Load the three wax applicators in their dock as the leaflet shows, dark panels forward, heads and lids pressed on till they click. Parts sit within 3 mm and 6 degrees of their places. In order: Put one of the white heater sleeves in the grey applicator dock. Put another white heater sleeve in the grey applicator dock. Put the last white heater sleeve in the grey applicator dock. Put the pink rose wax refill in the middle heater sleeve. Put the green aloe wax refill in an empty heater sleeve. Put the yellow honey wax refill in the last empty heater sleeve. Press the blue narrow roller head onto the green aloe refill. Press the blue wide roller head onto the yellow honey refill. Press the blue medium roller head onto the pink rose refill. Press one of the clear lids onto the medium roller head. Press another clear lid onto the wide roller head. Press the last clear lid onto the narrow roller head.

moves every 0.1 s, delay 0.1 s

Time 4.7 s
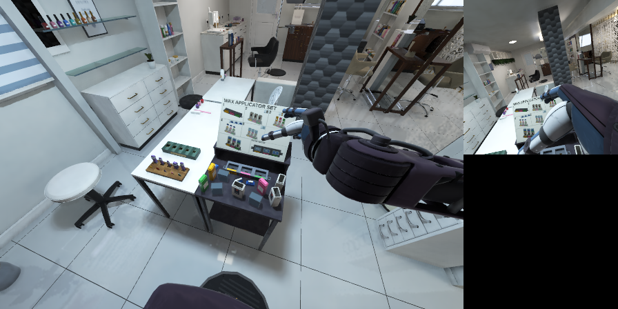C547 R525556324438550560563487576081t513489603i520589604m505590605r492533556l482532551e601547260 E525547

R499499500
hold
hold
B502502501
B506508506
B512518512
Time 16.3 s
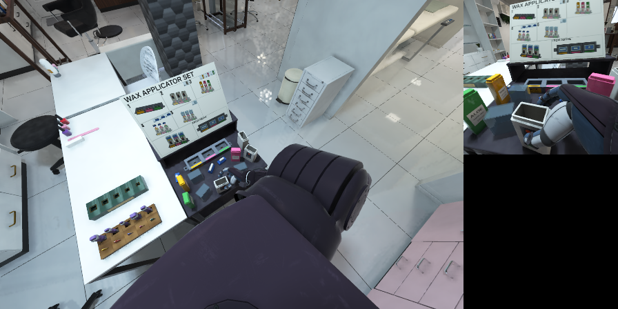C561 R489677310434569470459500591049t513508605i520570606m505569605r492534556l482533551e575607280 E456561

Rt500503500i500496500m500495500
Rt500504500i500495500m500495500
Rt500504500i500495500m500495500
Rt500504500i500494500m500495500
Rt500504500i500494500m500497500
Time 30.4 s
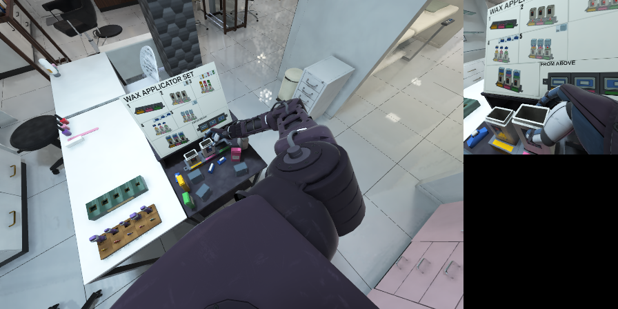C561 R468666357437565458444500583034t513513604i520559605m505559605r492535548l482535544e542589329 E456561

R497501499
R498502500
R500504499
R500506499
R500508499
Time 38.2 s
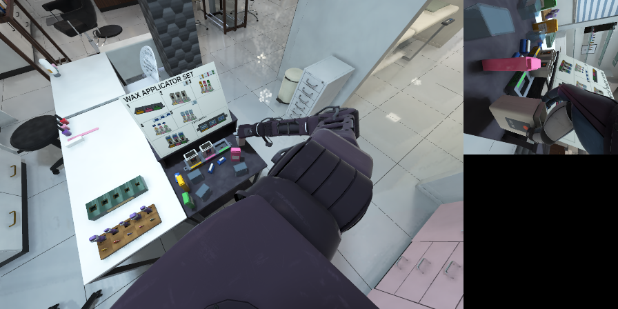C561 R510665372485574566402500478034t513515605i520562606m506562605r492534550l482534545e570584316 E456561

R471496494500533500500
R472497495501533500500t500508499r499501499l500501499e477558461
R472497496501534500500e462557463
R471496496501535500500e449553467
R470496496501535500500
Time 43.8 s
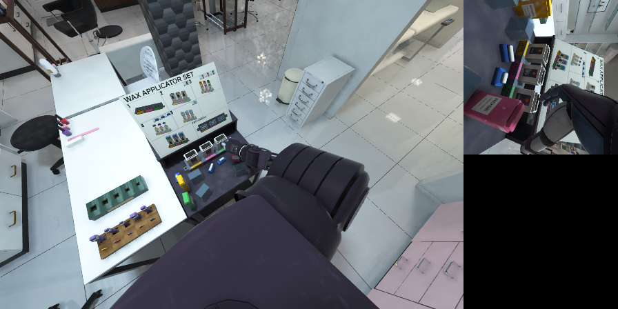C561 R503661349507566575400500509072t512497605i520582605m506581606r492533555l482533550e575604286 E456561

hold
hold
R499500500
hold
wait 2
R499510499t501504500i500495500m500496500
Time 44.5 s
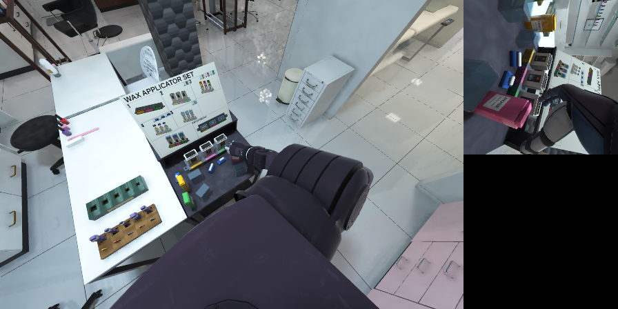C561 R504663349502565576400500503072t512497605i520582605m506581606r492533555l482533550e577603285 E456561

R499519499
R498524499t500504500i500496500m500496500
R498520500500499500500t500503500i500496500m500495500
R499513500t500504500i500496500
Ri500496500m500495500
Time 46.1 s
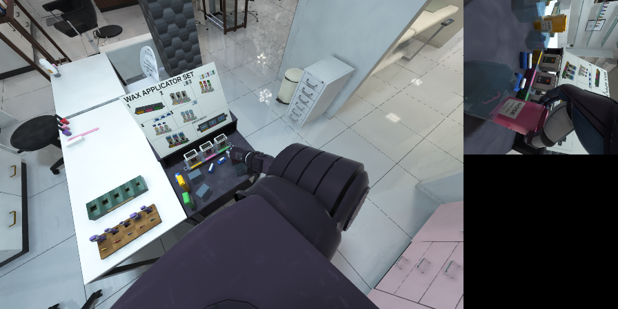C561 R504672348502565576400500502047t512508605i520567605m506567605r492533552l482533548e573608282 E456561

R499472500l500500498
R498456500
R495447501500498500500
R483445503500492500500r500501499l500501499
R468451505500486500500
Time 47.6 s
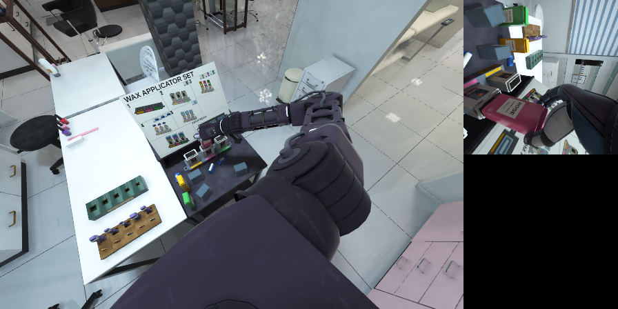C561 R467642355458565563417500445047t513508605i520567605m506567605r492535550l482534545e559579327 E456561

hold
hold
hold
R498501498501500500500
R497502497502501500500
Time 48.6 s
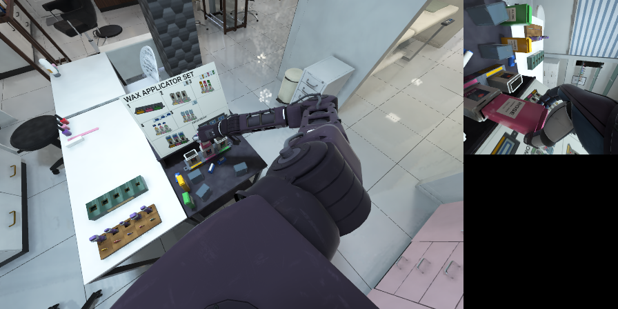C561 R466645355458564564416501445047t513508605i520567605m506567605r492535550l482534545e558583325 E456561

R500528499
R500536498
R499539499
R499533499
R500523498
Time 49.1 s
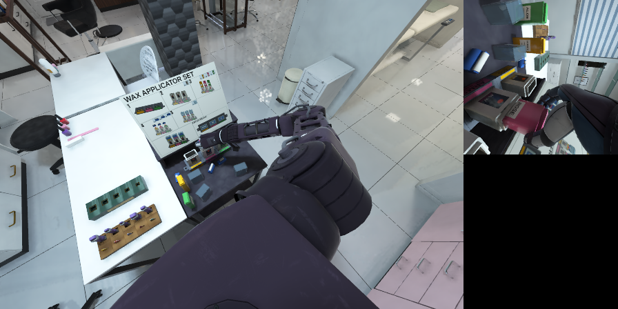C561 R466659355458564564416501445047t513508605i520567605m506567605r492535550l482534545e554590323 E456561

R500513498
R500506499
R499502499
R500500499500500499500
R500500499t502506500m499497500
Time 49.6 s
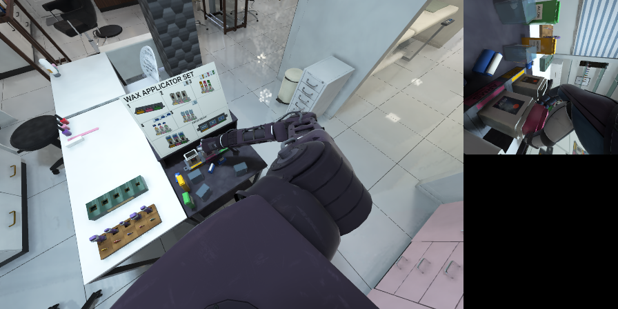C561 R466666355458564564416501445047t512508605i520567605m506567605r492535550l482534545e551594322 E456561

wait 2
Rt501503500i500499500m500498500
Rt499500500i501500500m501500500
R500499499t500498500i500502500m500502500
R500497499t500496500i500504500m500504500
R500487499t500494500i500508500m500509500r500500501l500500501
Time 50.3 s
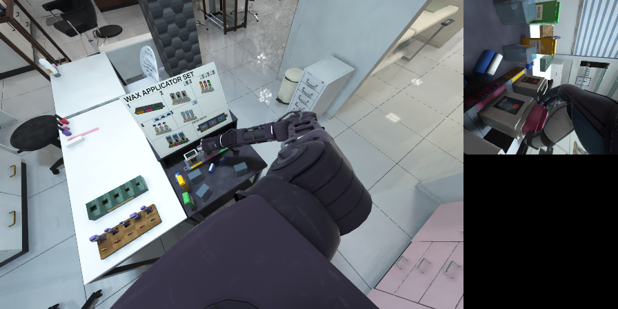C561 R466666354459564564417501445050t512506605i520568605m505568606r492535550l482534545e551594322 E456561

R499475498t500497500m500507500r500500502
R497462492497501498500r500500503l500500502
R494459484492502495500r500500502
R489474468484503490500t500501500r500500502
R485494453476504486500l500500501e486494510
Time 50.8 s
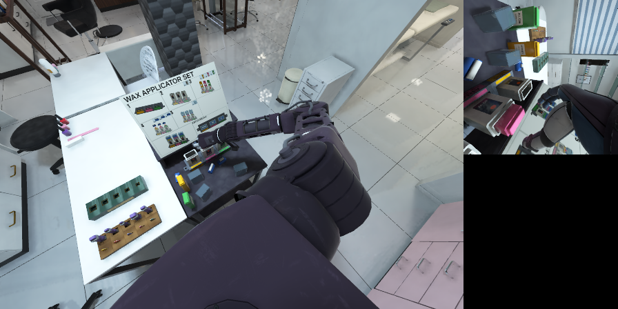C561 R464651349465573558415501447061t512503605i521576605m505576606r492535553l482534547e555585326 E456561

R482506444471505484500l500500501e478504508
R482509442470505483500r500500501l500500501
R483509443471505484500
R483510443470505484500r500499501
R483511444469505485500r500499501l501499502
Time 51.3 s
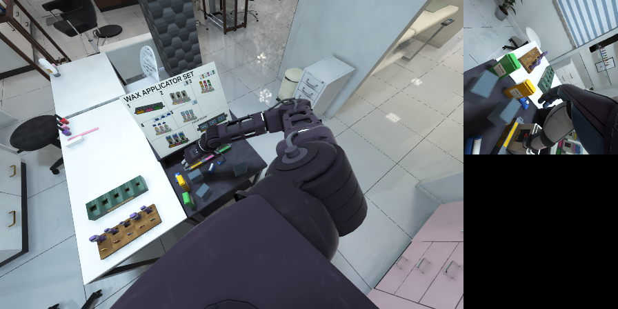C561 R458655323489597522411501454060t512503605i521576605m505576606r492535554l481534548e545588329 E456561

R482511444469505485500r500499501
R483511447471505487500l500499501
R485510450473505488500l500499500
R489509460477504491500
R492506471484503494500
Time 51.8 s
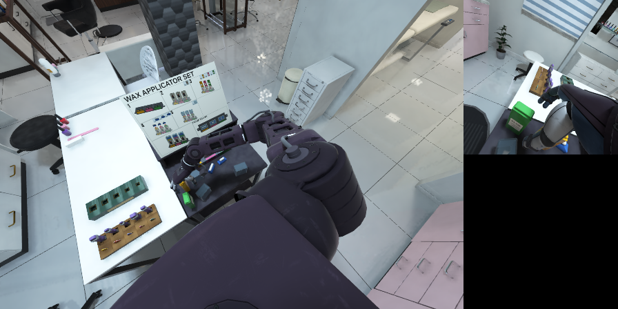C561 R451661296512596473408500461060t512503605i521576605m505576606r492534555l482533550e529597326 E456561

R496503485491501497500
R498501493
hold
hold
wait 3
R500500500
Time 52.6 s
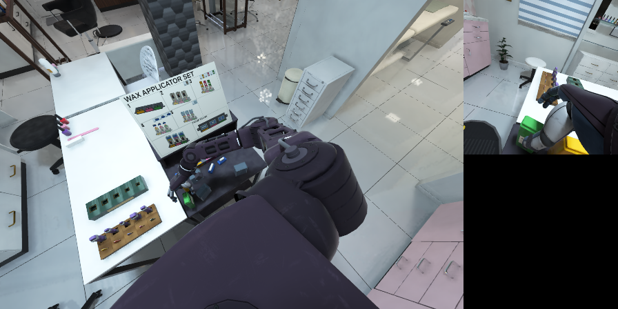C561 R449662290515591462407499462060t512503605i521576605m505576606r492534555l482532550e525601323 E456561

hold
hold
R500500499
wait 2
R500509499t500503500i499493501m500495500
R500518499500501500500
R500522499m500495499
R500518499t500503500i500496500m500495500
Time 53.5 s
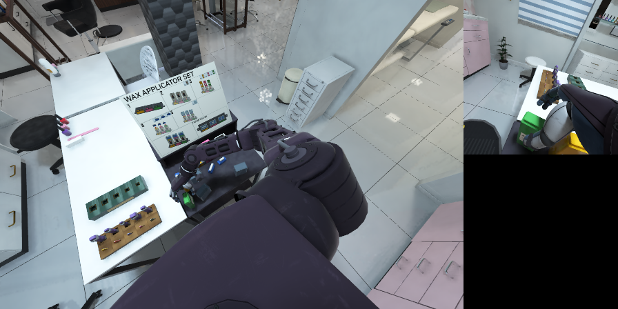C561 R450667290515591462407499463053t512505605i520570606m505572606r492534555l482532550e525602322 E456561

R500511499i500496500m500495500
Rt500503499i500495499m500495500
Rt500503500i500495500m500495500
R499500499t500504500i500495500m500495500
Rt500505500i500495500m500495500
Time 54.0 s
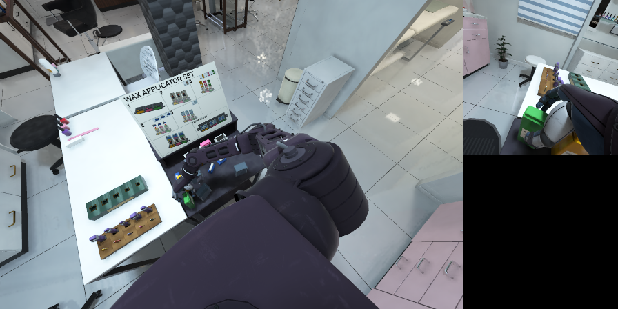C561 R450670290515591462407499463042t513509605i520563605m505564605r492534555l482532550e524604320 E456561

Rt500505500i500494500m500495500
Rt500505500i500494500m500495500
Rt500505500i500495500m500495500
Rt500505500i500494500m500495500
Rt500505500i500494500m500495500
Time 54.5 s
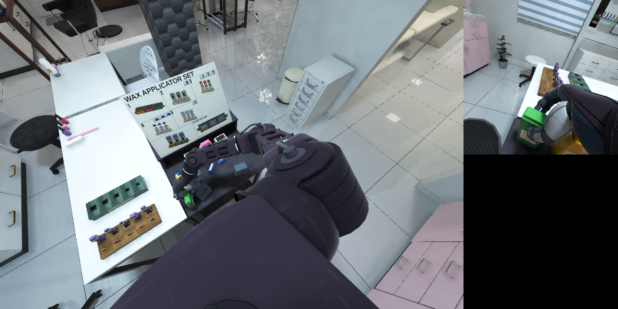C561 R449671290515591462407499463026t513517605i520555606m505556605r492534555l482532550e524604320 E456561

Rt500505500i500494500m500495500
Rt500501500i500499500m500495500
Rt500504499i500497499m500499499
Rt501509498i499495498m500498498r500500498l500501499
Rl501500498
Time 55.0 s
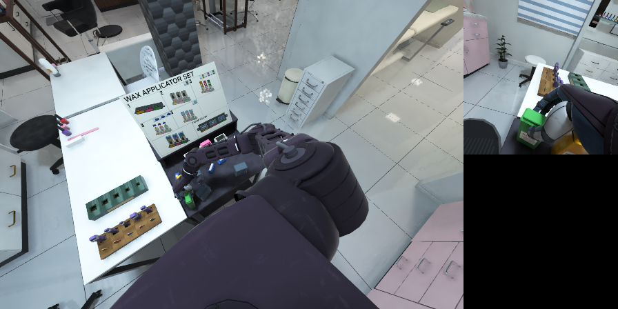C561 R449670290514591462407499463021t513518605i520551606m505552605r492534555l482532550e524604320 E456561

Rt501509498m500497499r500500497l501500498
Rl501500498
R500497499
R500486499i499494499r500500498l500500498
R500472500
R500456501
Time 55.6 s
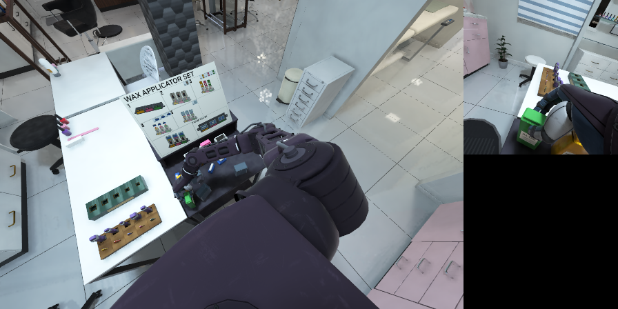C561 R450669290515591462407499463020t513519604i520551606m505552605r492534552l483533547e525604321 E456561

R502449504500503499500
R510453521500511499500e526472519
R519464540500521500500e540470515
R527474556500528500500e550469510
R529480560499530500500e550470504
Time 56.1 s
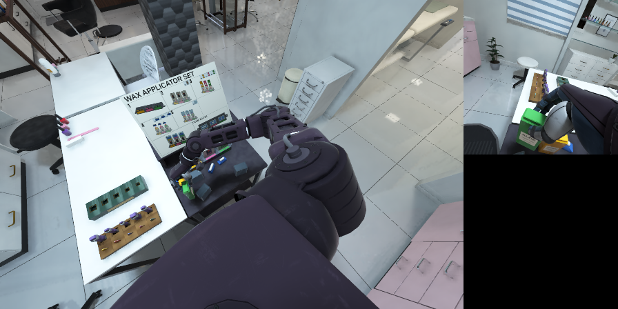C561 R453648298510592461403500476020t512519604i520551606m505552605r492534551l482533546e535592329 E456561

R530483561499531500500
R529483561500531500500
R529483562501532500500
R529483561500531500500
R529483561500531500500
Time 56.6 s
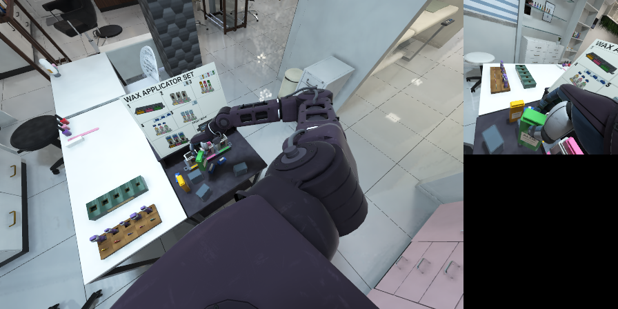C561 R467639328488591461404500529020t512519604i520551606m505552605r492534551l482533546e556578329 E456561

R529483561500531500500
R529483560501531499500
R528486559500531499500
R522499548501525500500
R516515533501517500500
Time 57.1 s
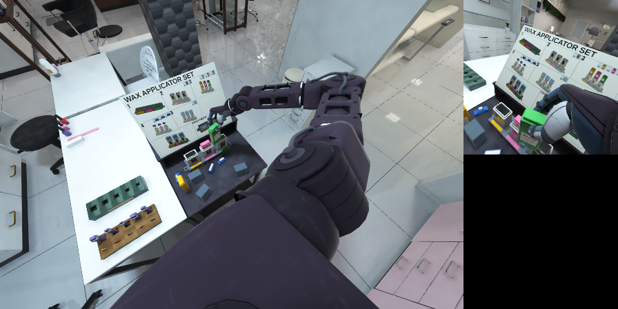C561 R481632359470591472432500573020t512519604i520551606m505552605r492534551l482533546e566568327 E456561

R508526516500509500500
R502526505
R499518499
R499507499501500499500
hold
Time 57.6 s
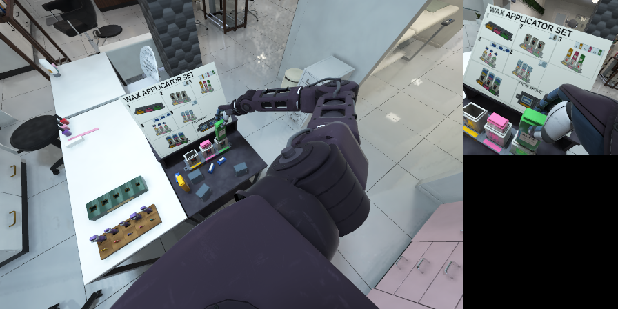C561 R485641368466591477444500583020t512519604i520551606m505552605r492534551l482533546e564572326 E456561

hold
R499499498
hold
hold
R498500500499502501500
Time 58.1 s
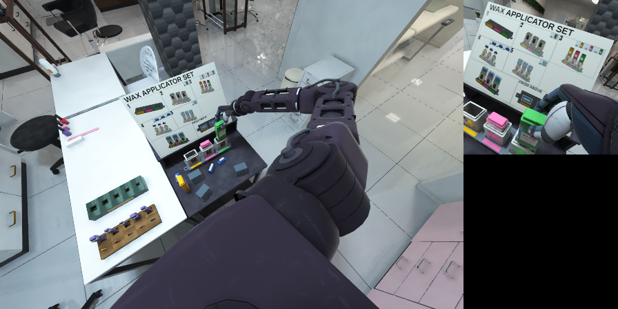C561 R485641368466591477444500583020t512519604i520551606m505552605r492534551l482533546e564572327 E456561

R496500501498504502500
R497501501
R498501500
R499503499
R499505498
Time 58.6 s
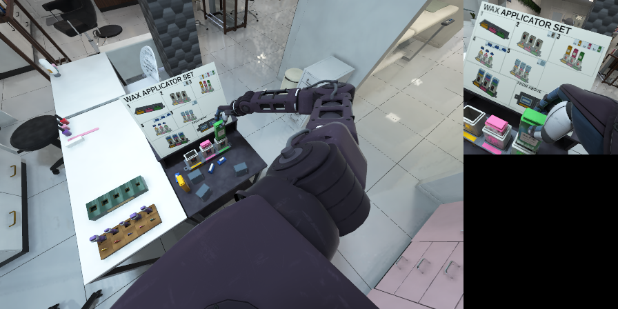C561 R484642369464590477447501585020t512519604i520551606m505552605r492534551l482533546e563573327 E456561

R500508498
R500511498
R500519499t502508499i499494498r500501499l500501499
R499528499e490512501
R499536499
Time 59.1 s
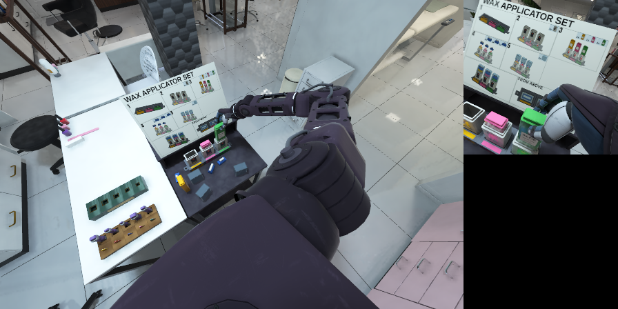C561 R484648369464590477447501585020t513519605i520551606m505552605r492534550l482533545e560578327 E456561

R499538499
R500533499
R500523499
R500513499
R500506498
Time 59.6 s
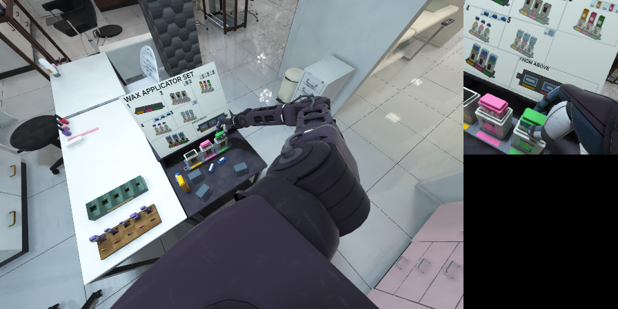C561 R484663369464590477447501585020t513519605i520551606m505552605r492534550l482534545e555584326 E456561

R500502499
hold
hold
hold
Rt500504499i500497499m500499499
R499499498t499500500i500499500m500500501
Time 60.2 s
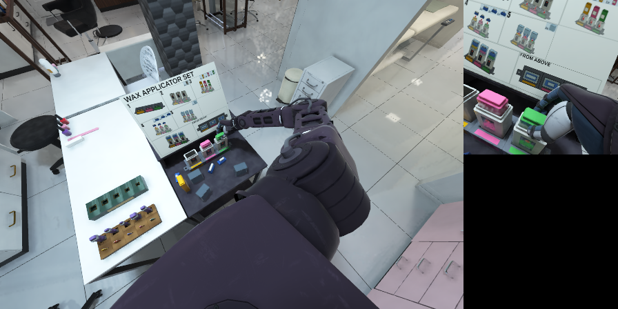C561 R484665369464590477447501585021t513518605i520551606m505552605r492534550l482534545e554586326 E456561

Rt500498500i500502500m500502500
R499496499t500496500i499504500m500504500
R499485499t500491500i500515499m500512500r500500501l500500501
R497473496500498500500t500490500i500517499m500515500r500499503l500499503
R487472483500488500500t500495500i500512499r500499504
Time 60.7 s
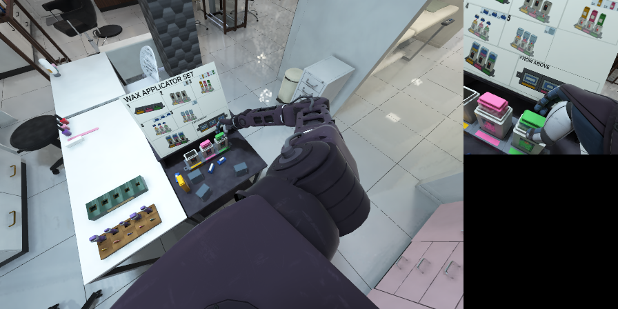C561 R484660369464590477447501585042t513510605i520564606m505564606r492534551l482533546e556583327 E456561

R476480468500477499500t500500499r500500504l500499503
R467492457500469499500t500502500r500500502
R462500453501465500500r500500502
R461506451500463501500i500499500l500500501
R461507451500462501500
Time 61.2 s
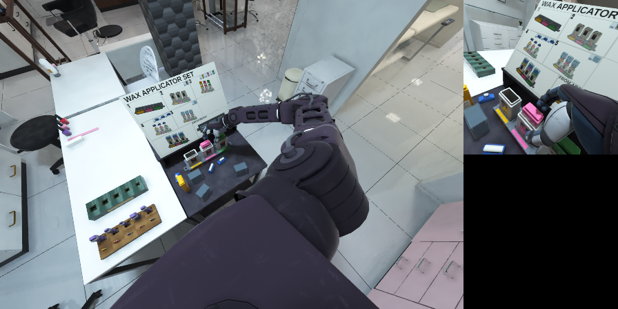C561 R469656350480591463413501549047t513510605i520569605m505569605r492534555l482532549e551586328 E456561

R462506451500463500500
R462506451501463500500e458517501
R461507450501463500500e452515501
R462507451501464500500e448514498
R463507452501465500500e445513494
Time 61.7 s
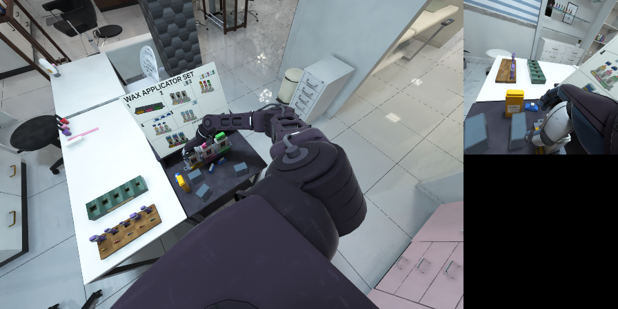C561 R453660328502591459400500494046t513510605i520568605m505569605r492534556l482532550e534593328 E456561

R466506455501467500500e445510491
R472504463500473500500e452507490
R480503473500480500500e464504491
R490501486
R497500494501496500500
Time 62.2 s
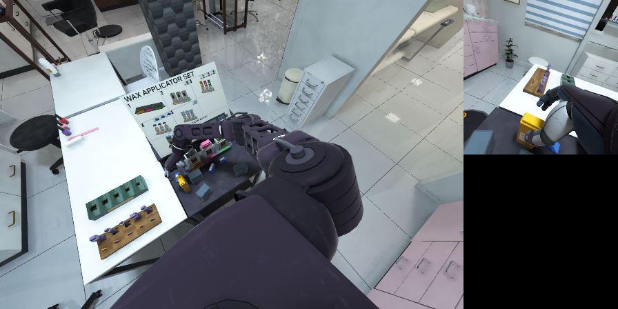C561 R441662310521591464414500450046t513510605i520568605m505569605r492534556l482532550e509598324 E456561

hold
R500500499500500500500
hold
hold
hold
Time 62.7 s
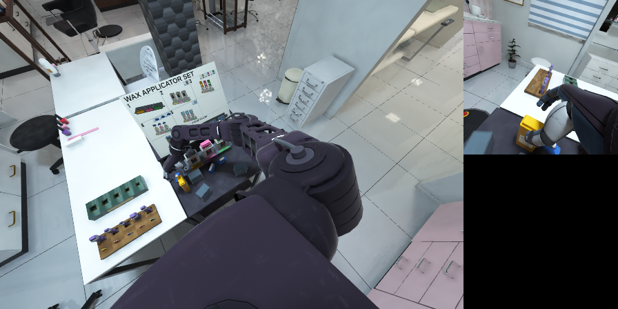C561 R440662310521591465414500449046t513510605i520568605m505569605r492534556l482532550e509598323 E456561

R501509499t500505500i500495500m500495500
R501518499500501500500
R500522498i500495500m500495500
R499518499t500504500i500495500m500495500
R499511499t500504500i500495500m500495500
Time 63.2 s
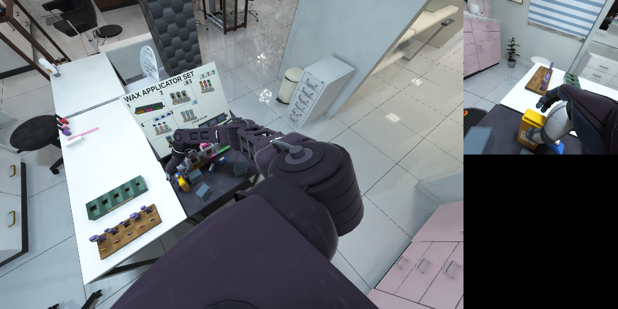C561 R440669310520591464413500450036t513515605i520563605m505564605r492534556l482532550e507600321 E456561

Rt500505500i500495500m500494500
Rt500505500i500495500m500494500
Rt499505500i500495500m500494500
R500500499t499506500i500495500m500494500
Rt500501500i500495500m500499500
